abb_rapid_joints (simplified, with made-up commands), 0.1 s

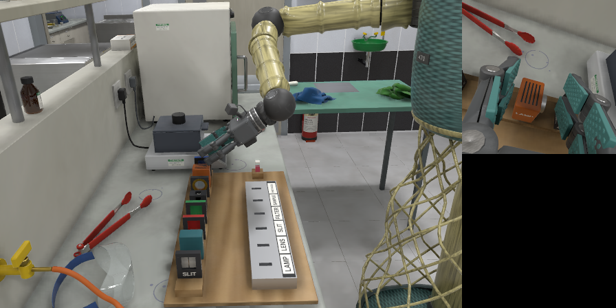R joints 85 24 72 109 21 83 107, 804 36 135, 83 -8 -55, -10 -100 0, 54. Torso joints 844. Camera 834 1053 580, -8 -91 -41, -99 10 -3
MoveAbsJ [84.8,23.6,71.5,108.7,21.1,83.3,106.5], v10, fine, tool0;
g_MoveTo 53.9;
Set_torso [844.0];

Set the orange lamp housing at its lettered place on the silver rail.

MoveAbsJ [84.6,23.5,71.4,108.4,20.9,83.0,106.5], v20, fine, tool0;
g_MoveTo 53.3;
